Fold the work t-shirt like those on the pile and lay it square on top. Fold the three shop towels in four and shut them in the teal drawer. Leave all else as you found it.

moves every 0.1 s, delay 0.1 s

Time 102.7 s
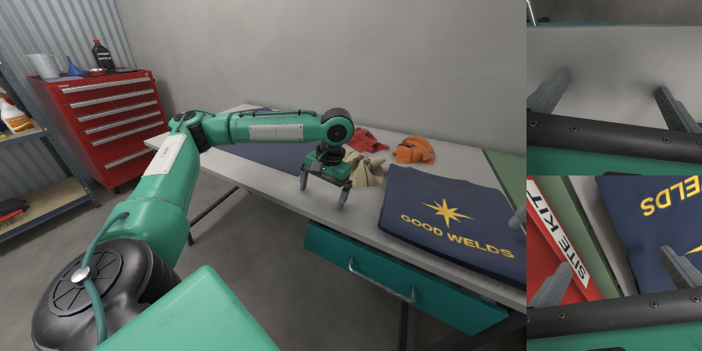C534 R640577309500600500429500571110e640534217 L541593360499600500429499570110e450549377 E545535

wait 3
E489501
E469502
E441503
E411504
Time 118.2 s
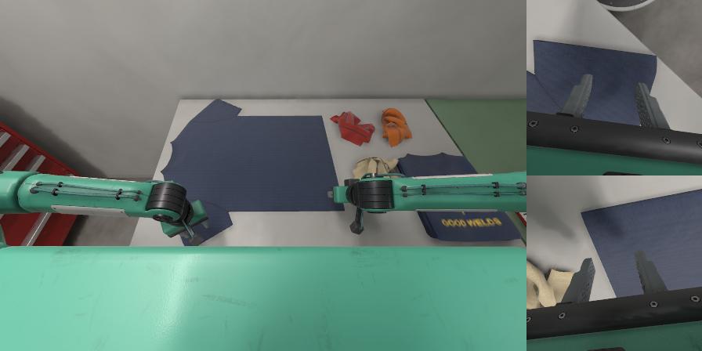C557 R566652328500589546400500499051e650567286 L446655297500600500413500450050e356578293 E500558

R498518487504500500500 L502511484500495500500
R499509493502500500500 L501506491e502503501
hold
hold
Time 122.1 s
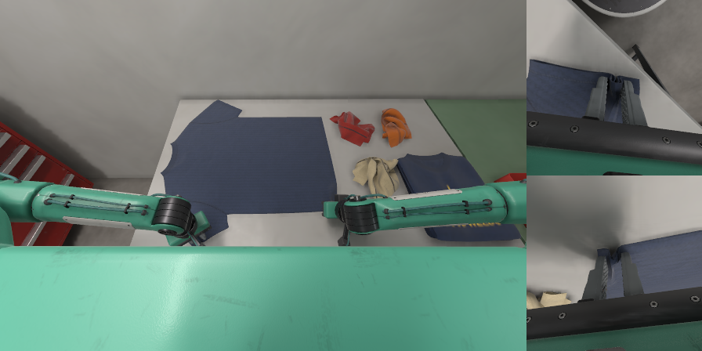C557 R560661323500586550400501499013e646578290 L447662293500600500416500446012e358583293 E500558

R496502499500500500493 L499502499500499501494
R495502499499500500493 L499502499500500501494
L499502500500500500500
R498502499
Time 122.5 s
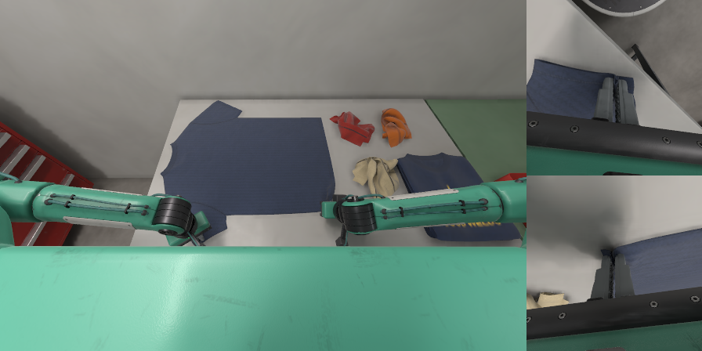C557 R559661323500586550400500499004e645579291 L447662293500600500416500446005e358583293 E500558

hold
hold
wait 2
R500500500 L499498500
R500498500 L499494502
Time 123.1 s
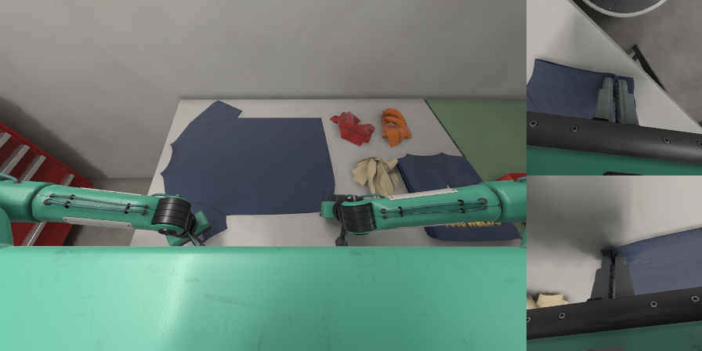C557 R559661323500586550400500499004e645579292 L447662294500600500416500446005e357583293 E500558

R500496501 L500490503
R500494501 L500487504
R500492502 L500484505
R500491502 L500481507
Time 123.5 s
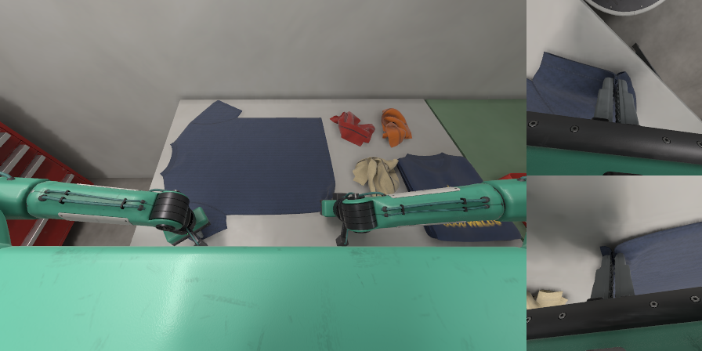C557 R559659324500587550400500499004e645578291 L447657295500600499416500445005e357581293 E500558

R500491504498500500500 L500479510
R500491505496500500500 L500478512499500500500
R500490505493500500500 L499477514497500500500
R500490506491500500500 L499478516496500500500
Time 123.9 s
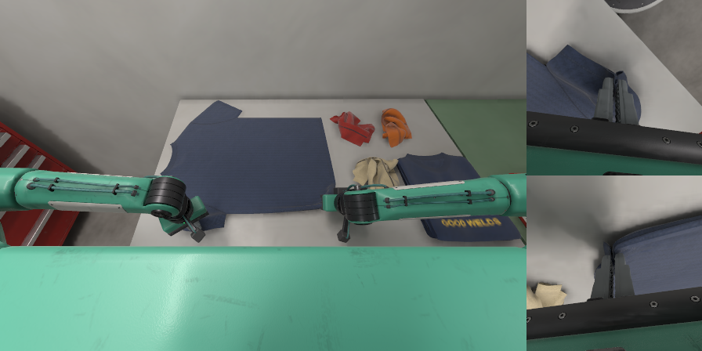C557 R559656326500589546400500499004e646576292 L447648300500600498416499446005e356577294 E500558

R500490507490500500500 L500478517496500500500e503484509
R500491507489500499500 L500479518496500500500e504483510
R501492508489500499500 L500480520497500500500e503486508
R500492508490500500500 L500481521497500500500
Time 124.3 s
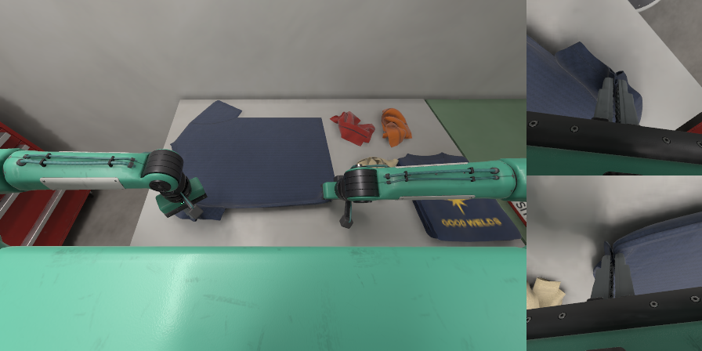C557 R559651329500595532400500499004e645570294 L447639308500600492416496446005e357570297 E500558

R500492508490500500500 L500483521496500501500
R500493509490500500500 L500484522496500500500
R500494509490500500500e492490512 L500485523497500500500
R500494509490500500500 L499487524497500500500
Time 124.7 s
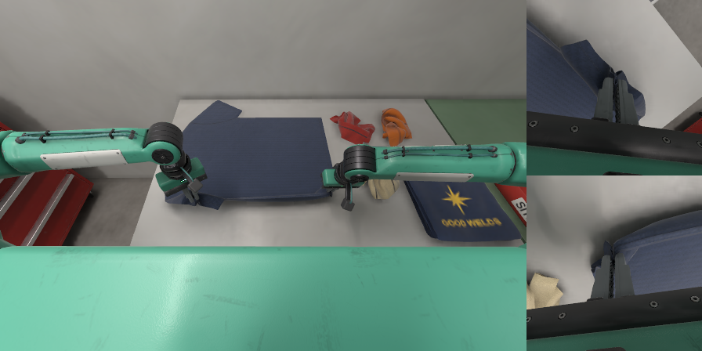C557 R559649333500599517400500500004e643566298 L447632317500599487416493446005e358566300 E500558

R500495510490500500500 L499488525496500500500
R500496510490500500500 L500489525496500500500
R500496510490500500500 L500491526497500500500
R500495511490500500500 L500493527497500500500
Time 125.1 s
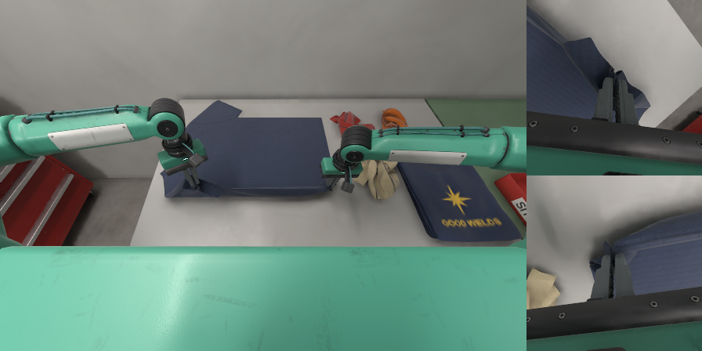C557 R559647338500600502400500500004e641563302 L447627328500598481416490446005e361563303 E500558

R500496511490500500500 L500495527497500500500
R500497511490500499500 L500496527496500501500
R500498511490500500500 L500498527496500501500e515497516
R500499511490500500500 L500500527497500500500
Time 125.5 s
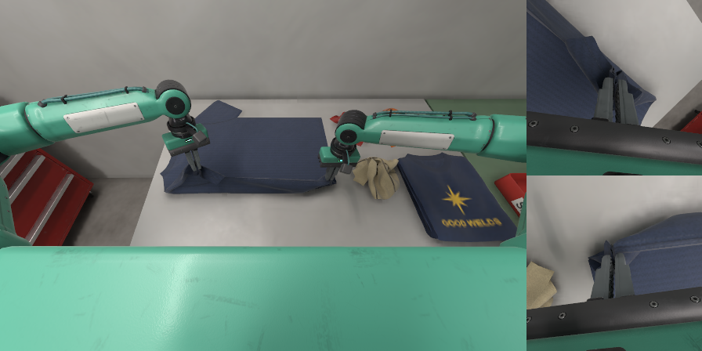C557 R559646343500599487400500500004e637562307 L447625341500597475416486447005e365563308 E500558

R500500510490500500500 L499501526497500500500
R500500510490500500500 L499503526497500500500
R500501510490500499500 L500505526497500500500
R500501510490499499500 L500506526497500500500
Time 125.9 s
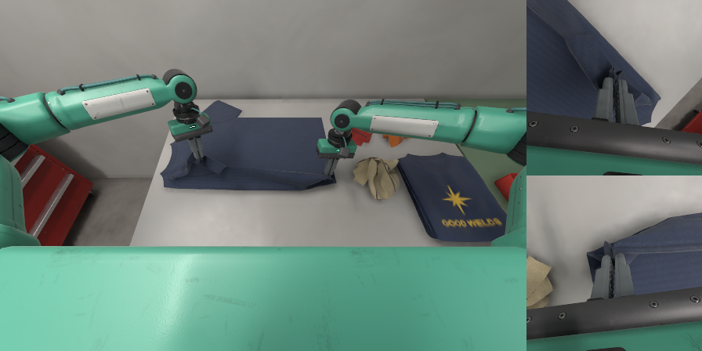C557 R559646348500596472400500500004e632563311 L446626352500595470416484448005e371563314 E500558

R500502510490500500500 L500508525497500500500
R500503510490500500500e482505514 L500510524497500500500
R500504510491500500500e482504514 L500511523496500500500
R500504509491500500500 L499513522496500500500
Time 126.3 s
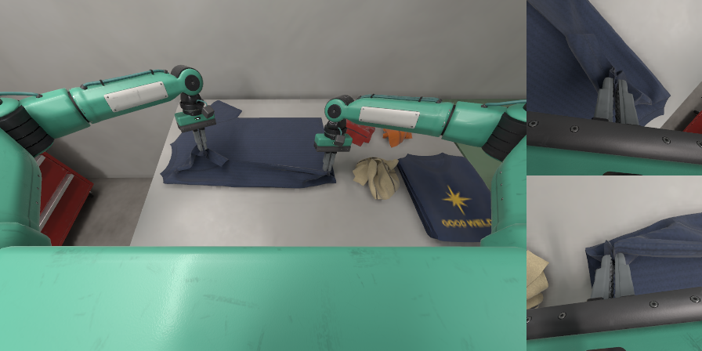C557 R559647352500590457400500499004e625566317 L446630363500594465416481449005e378565319 E500558

R500505508490500500500 L500514521497500500500e522506514
R500505508490500500500 L500514520497500501500
R500506507490500499500 L500516519497501501500
R500507507490500499500 L500518518497501500500
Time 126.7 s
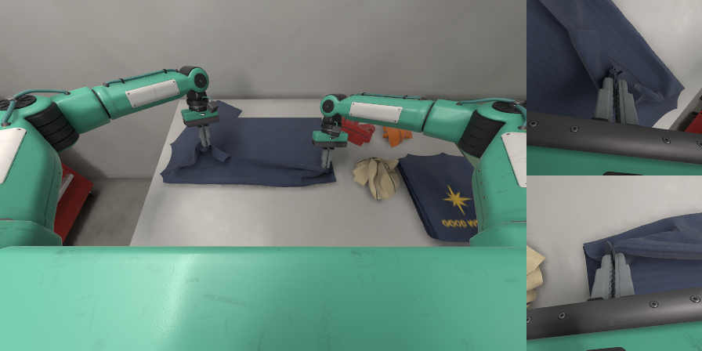C557 R559650356500583444400500500004e618568322 L446636373500591459416477450005e386568324 E500558

R500508507490500500500 L500519517497500500500
R500508506491500500500 L500520516497500500500
R500507505492499500500 L500520514498500500500
R500508504494499500500 L499520512498500500500
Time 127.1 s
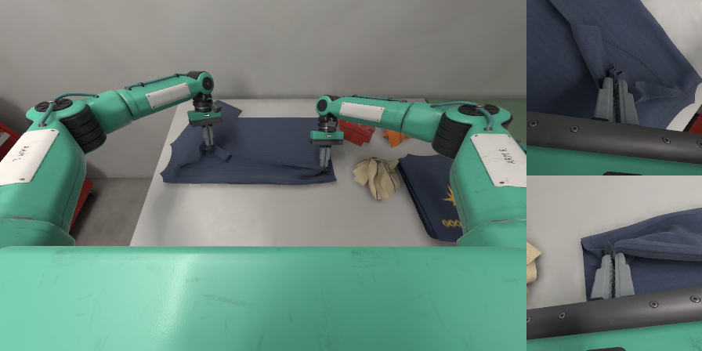C557 R559653359500574432400500500004e609574326 L446645381500589454416475452005e396573329 E500558

R500508504 L499519510
R500507503 L500517507
R500506501 L500514505
R500505501 L500512504
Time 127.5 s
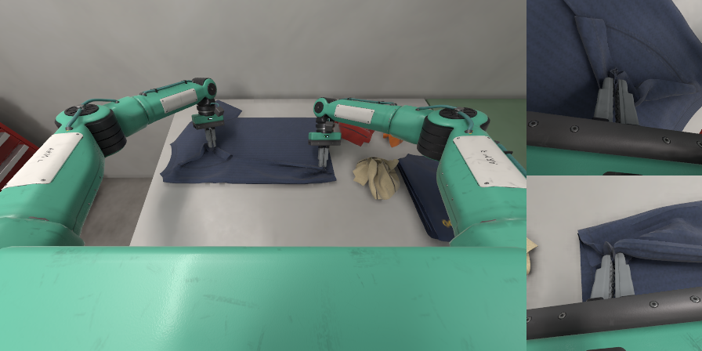C557 R559657361500571429400500499004e603577328 L446653385500588452416475452005e405578331 E500558

R500504501 L500511503
R500503500 L500508502
L500504501
R500500499
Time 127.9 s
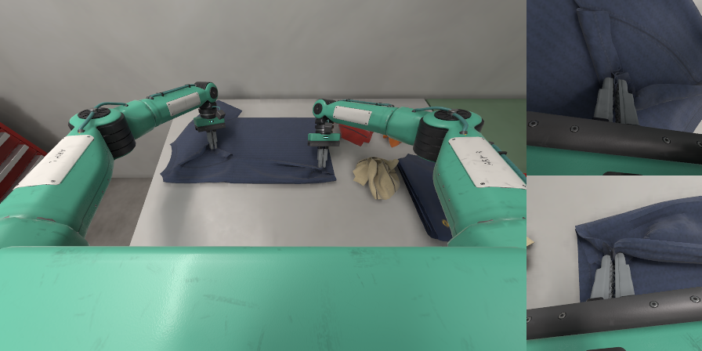C557 R559659362500571429400500499004e602579328 L446658387500588453416475452005e409581331 E500558

hold
hold
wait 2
R503498500500500500514 L499498500500500500513
R506497502500500500530 L499496502500500500529
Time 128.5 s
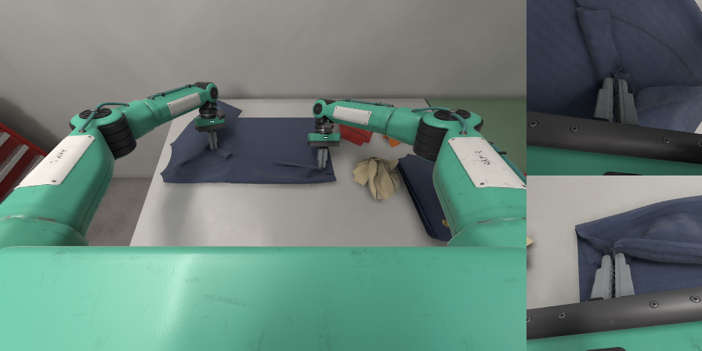C557 R559659362501571429400500499004e602579328 L446658387500588453416475452008e409581332 E500558

R508496504 L500495503
R508494505500500500509 L501494504500500500506
R507493508 L500493507
R505493512501500500504 L500493512501500500504
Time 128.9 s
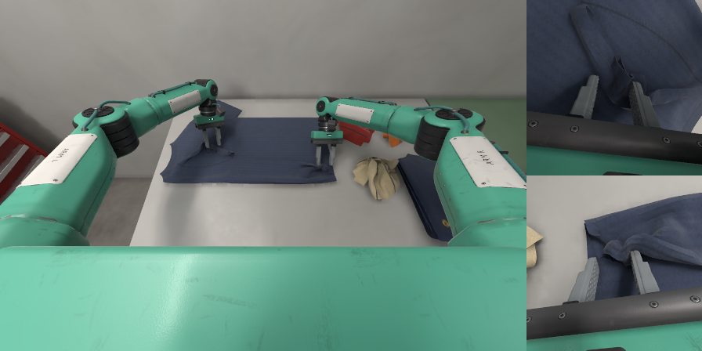C557 R562657364500571429400500499041e602578328 L446656389500588453416475452040e411580332 E500558

R503492518505500500500 L500492518505500500500
R502489522510500500500e495488505 L500489522510500501500e509489505
R501484524515500500500e503481503 L500483524514500500500e498484504
R500479525518500500500e509479501 L499478525516500500500
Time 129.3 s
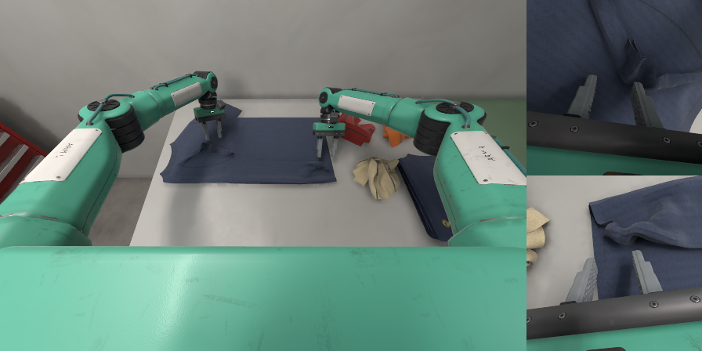C557 R564653373500577437400500499044e600575329 L446652398500592461416479450044e415577334 E500558

R499475526519500500500e510478500 L499473524518500500500
R500473526518500500500 L500472521519500500503
R500473526519500500500 L500471519519500500500
R499476524518501500500 L500475515517500500500
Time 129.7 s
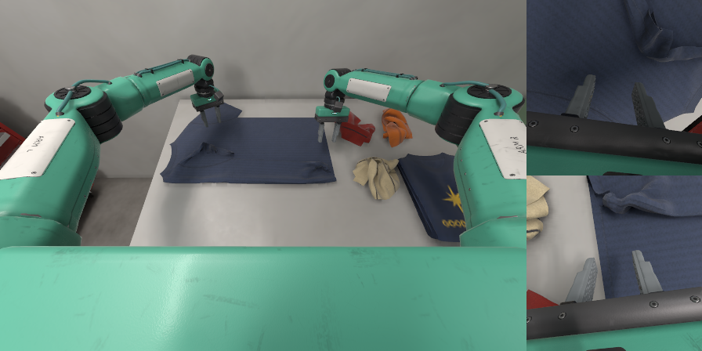C557 R564643385500592460400500499044e606565329 L446641408500599487416493446047e407569333 E500558

R499485515511500501500 L500483508511500500500
R500495504
R500500500501500500500
hold
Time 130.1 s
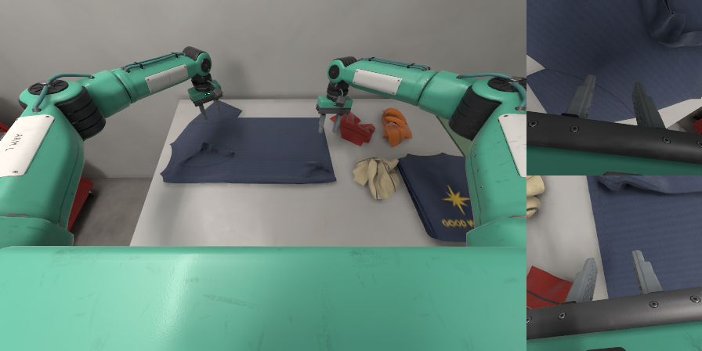C557 R564638390500596472400500499044e610560328 L446636412499600500416499446047e400565332 E500558

hold
R500498498
hold
hold
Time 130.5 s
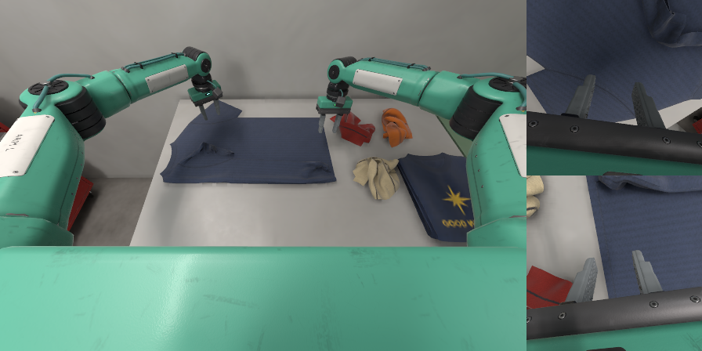C557 R564638390500596473400500499044e610560327 L446636411499600500416499446047e400565332 E500558

R500499498
L500498498
hold
hold
hold
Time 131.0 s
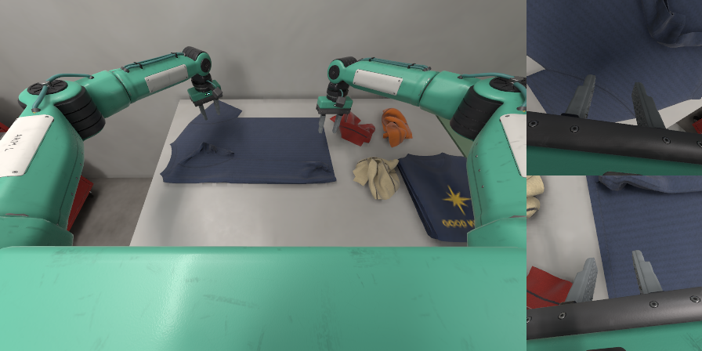C557 R564638390500596473400500499044e610560327 L446636411499600500416499446047e400565332 E500558

R498499494502503499500 L499500495501502500500
R495500488504506499497 L498500491503504500500
R492502481506509498500 L497500485505506501500
R489503477508511498495e515496491 L497501481505508502500
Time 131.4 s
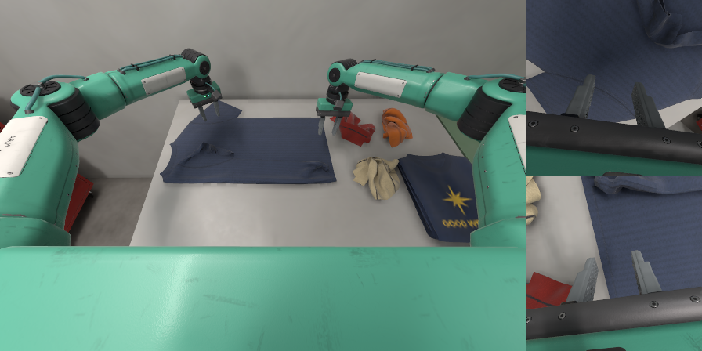C557 R562639387500597477400501505041e613560326 L446636409499600503414501449047e397565330 E500558

R489504476509513498500e515495491 L497503479505509502500
R489504477509513498500 L497504480506509502500e482497491
R489506477508513498500 L497506480506509502500
R489504479508513499494 L498505480505509502497
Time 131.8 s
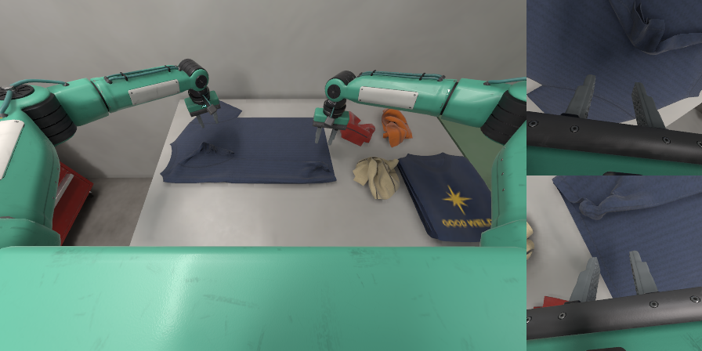C557 R558641377500599490403503524038e620557321 L444638401497599511408501461047e388563326 E500558

R490506479509513498500 L498507478505508502500
R490506480509513498497 L498507478506508502500
R490507481509513498500 L497508478506509502500
R490507482508513497496 L497508479505509502500
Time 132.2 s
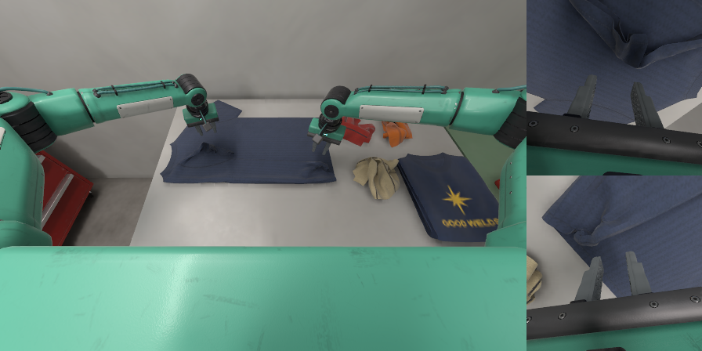C557 R553644369502600503410501543029e624557319 L443641392495598520404501473044e380563321 E500558

R491507482508513496500 L497509479505508502500
R492508482507513495495 L498510479506508501500
R492510483507513494500e488504509 L498511478507508501500e486502488
R492510484507512494496e484504511 L499513477508508500497
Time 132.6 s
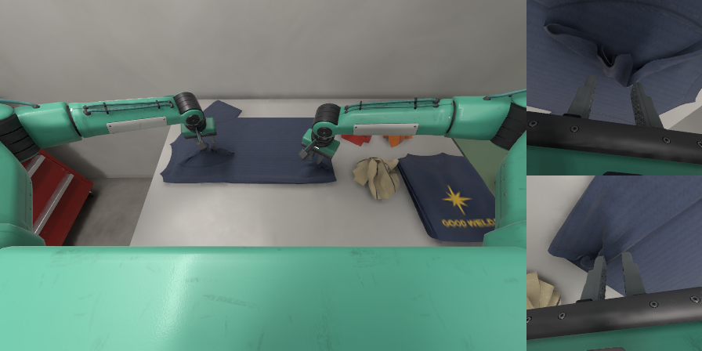C557 R549647362511599513420501560020e623559319 L442646384496596529401501486044e374565316 E500558

R492511484507512494500 L499514477508507500500
R493512485507512494500 L499515478507507501500
R494510488506510495500 L499512482505506501500
R496506492505508497500 L500509487504504500500
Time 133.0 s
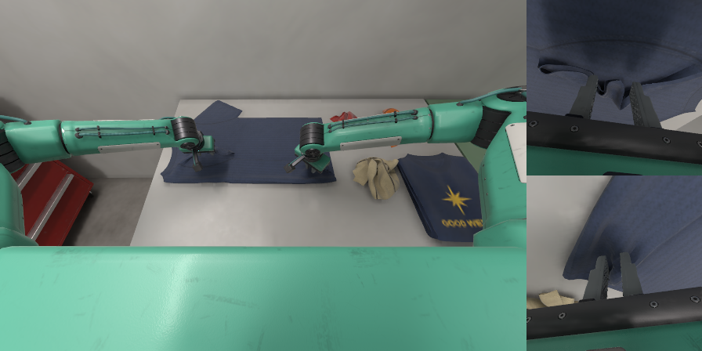C557 R546653356522595520431501573016e617562324 L442653374499592540400500497041e368568310 E500558

R499503495 L500504493
R500500497501501499497
hold
hold
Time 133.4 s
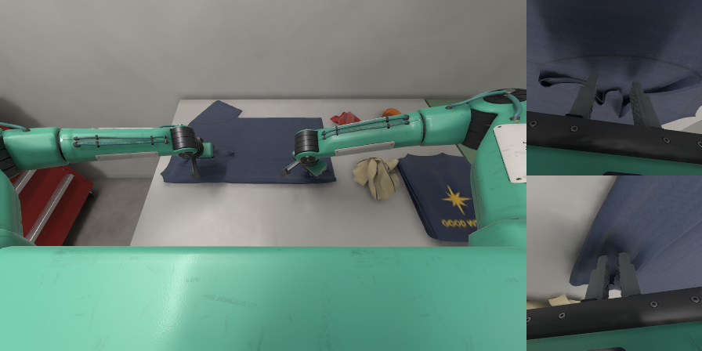C557 R545654354526594522435500576013e614564325 L442654372500591542400501499041e366569308 E500558

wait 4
R501501500 L501500500
hold
R501500499499500500500
hold
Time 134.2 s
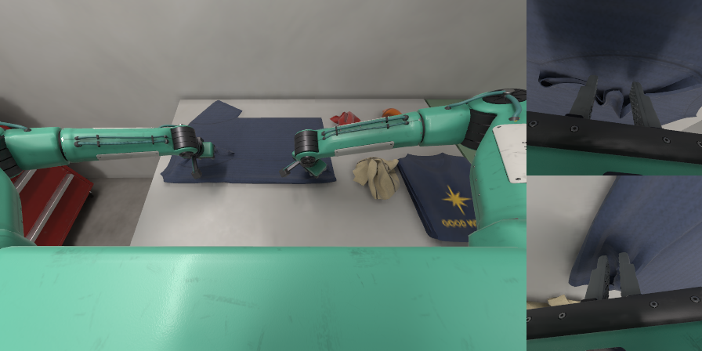C557 R545654354526594522435500576013e614565325 L442655372500591542400501499041e366570308 E500558

hold
R502502500 L500501501
R503506501 L501505504
R505509503501500500500 L502508507500501501500
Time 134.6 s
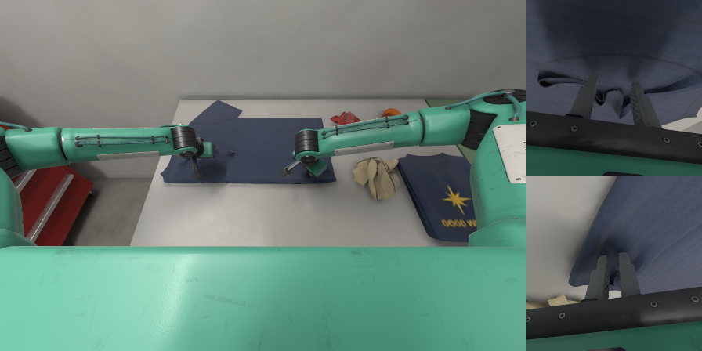C557 R546655355526594522435500576013e614565325 L442655373500591542400501499041e367570308 E500558

R507510505 L502508510500501501504
R511508507 L501506514
R513505509 L501502517501500500507
R514502510e506496497 L501500519
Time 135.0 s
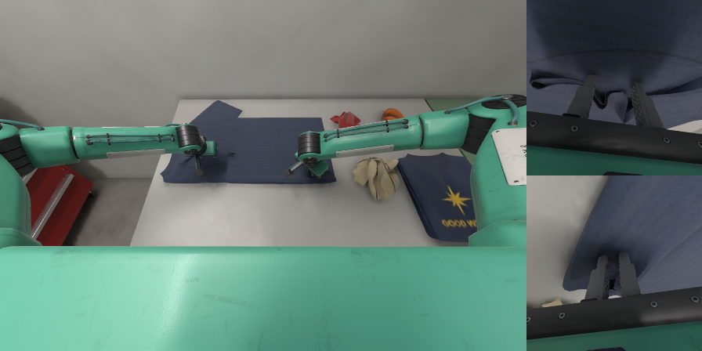C557 R550659357526594522435500576013e616567324 L442659378500591542400500500051e369572311 E500558

R515500511 L502500519500500500506
R515499512 L501499520e512499511
R515500511 L500499519500500500505e511498510
R514500511 L501499519e511500509
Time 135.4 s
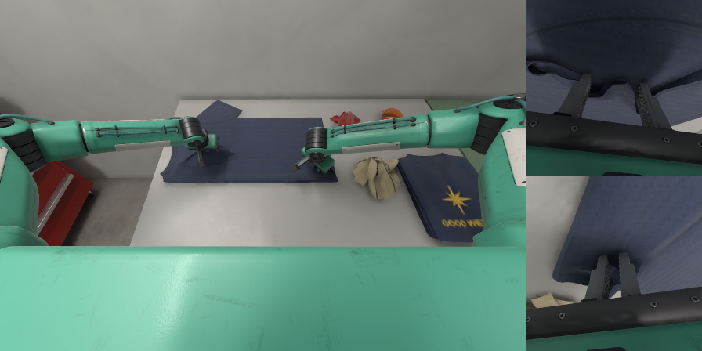C557 R556659362526594522435500576013e619565322 L443659387500591542400500500062e373572314 E500558

R515499511 L500499519500500500503e511500509
R515499512 L501499519
R514500512 L501499520501500500504
R515500512 L501499519
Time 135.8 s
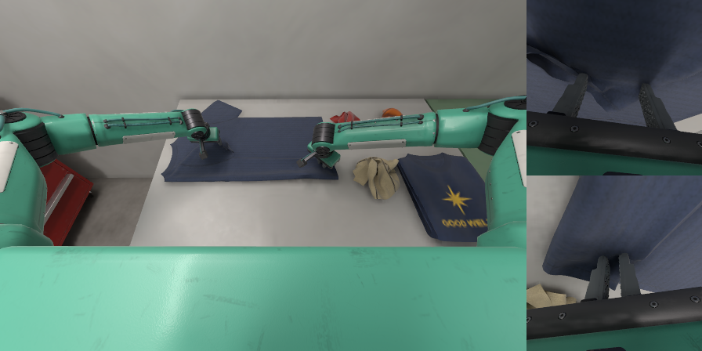C557 R562660368526594522435500576013e621564320 L443659396500591542400500500069e377571318 E500558

R515499511 L500499519500500500504
R514499511 L500499519
R513499512 L501500519501500500503
R512499514e499498501 L500500519
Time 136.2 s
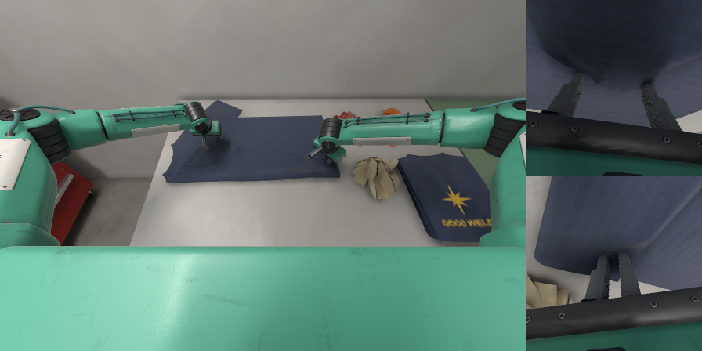C557 R568660373526594522435500576013e624564318 L443659404500591542400500500076e382572321 E500558

R510498515500500500503e498497502 L500499519
R506495515e497496503 L500496519
R504491513 L500494519500500500496e515499509
R502486512 L500491518e515497509
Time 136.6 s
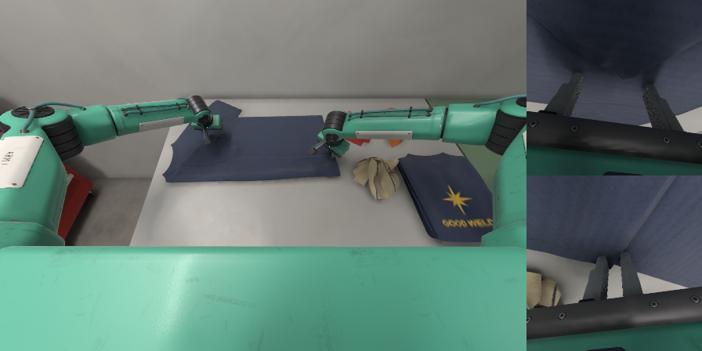C557 R572658379526594522435500576016e624562318 L443658413500591542400500500076e387573323 E500558

R501484510501500500503 L500489516e513497508
R501484507 L500489514
R501484505 L499489512
R500488504 L500491509
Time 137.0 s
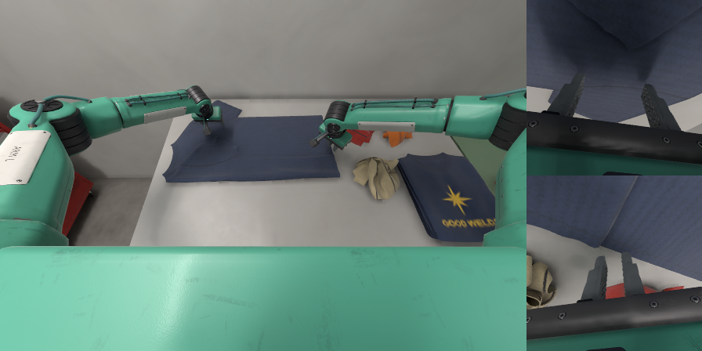C557 R572652384526594523435499576019e623559319 L443654420500591542400500500072e391571326 E500558

R500491502 L500493506500500500497
R500495501 L499496503
hold
R500499499
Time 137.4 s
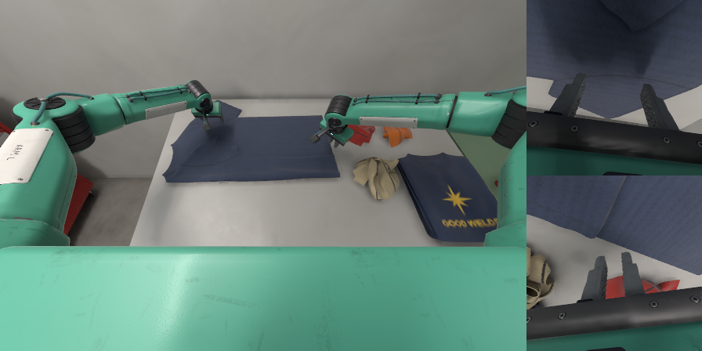C557 R573650385526594523435499576019e624558319 L443652423500591542400500500069e393571327 E500558

hold
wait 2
B503500500
B513500500
B526500500
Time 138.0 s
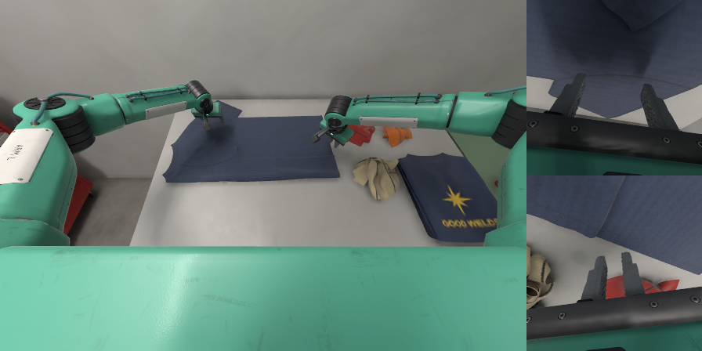C557 R573649385526594523435499576019e624558319 L443652423500591542400500500069e393571328 E500558

B535500500
B537500500
B535500500
B525500500
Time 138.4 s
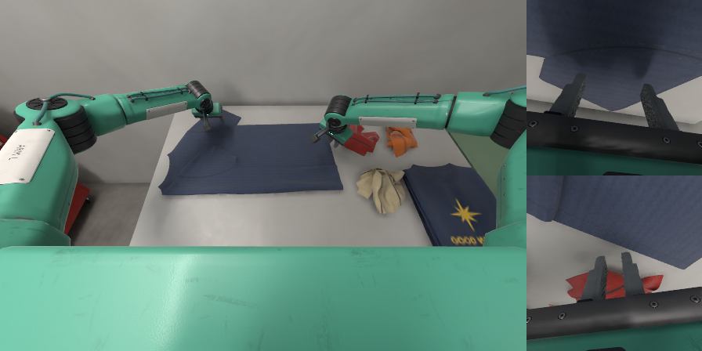C557 R573650385526594522435500576019e623558316 L443653423500591542400500500069e393571325 E500558

L500495495 B511500500
hold
hold
hold
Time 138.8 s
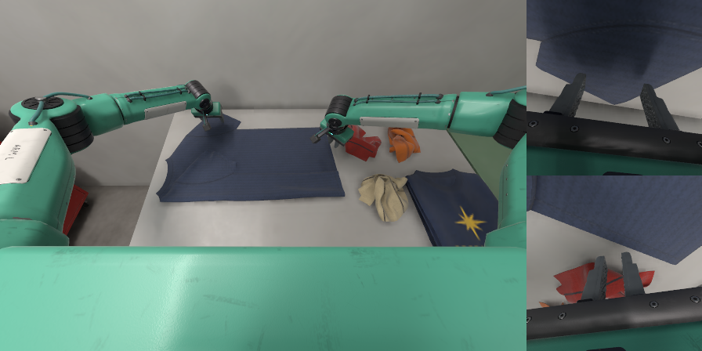C557 R573649384526594523435499576019e624558319 L443652422500591542400500500069e392570327 E500558

hold
hold
hold
hold
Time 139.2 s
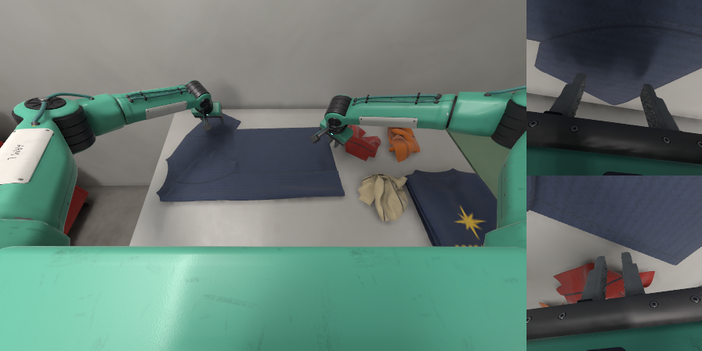C557 R573650385526594522435500576019e624558318 L443653423500591542400500500069e393571327 E500558

hold
hold
R498499502500498500503 L500499502501501500500
R497499504499495501505 L501499504501502500497
